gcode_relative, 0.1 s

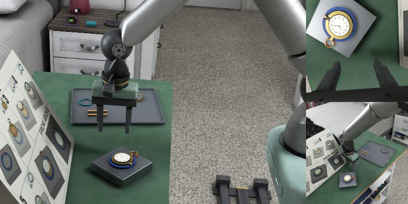R 552 9 86, 0 0 -100, 100 1 0, 59. Base. Camera 441 1099 708, 1 -90 -45, -100 -5 6

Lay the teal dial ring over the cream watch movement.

G91 G1 X11.3 Y-25.1 Z-1.0 A0.1 B0.1 C-6.9 S58.6
